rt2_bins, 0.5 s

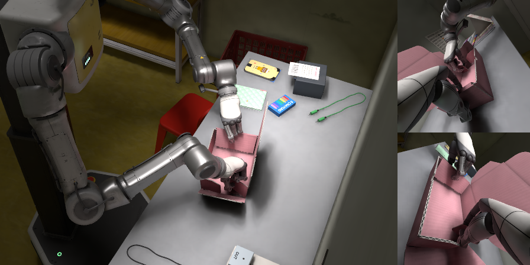R 600 -142 879, 27 -7 -96, 54 84 9, 0, tips 18 43 122, 20 57 123, 7 49 67, -11 46 60. L 564 43 886, 28 -23 -93, -21 93 -30, 11, tips 17 -32 123, 18 -69 121, 7 -49 64, -11 -47 60. Base. Camera 620 -1074 2152, -10 66 -74, 98 19 3

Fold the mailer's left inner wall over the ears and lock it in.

0 128 128 128 128 128 128 255 128 128 128 128 128 128 128 128 128 128 128 128 127 125 126 122 128 129 214 127 133 128 127 123 129 128 129 129 128 129 129 128 128 128
